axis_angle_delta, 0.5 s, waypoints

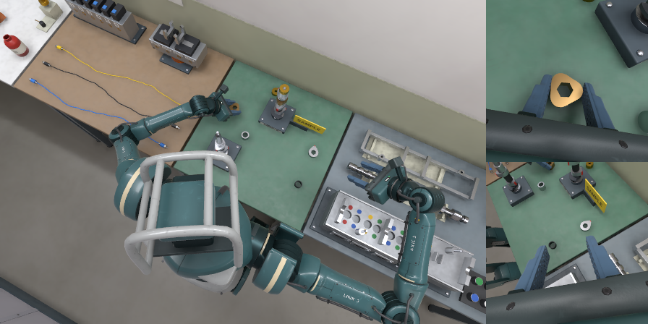R 387 -329 286, 24 65 -72, 94 -34 1, 52. L 520 168 21, 56 -40 -73, -58 -81 0, 42. Base. Camera 35 -111 1162, 24 12 -96, 45 -89 0

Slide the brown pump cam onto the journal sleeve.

right position: 0.0 0.0 0.0
left position: -1.0 0.2 4.1; rotation: -0.09 -0.02 -1.00 4.3; gripper: 3.5
base: 0.0 0.0 0.0
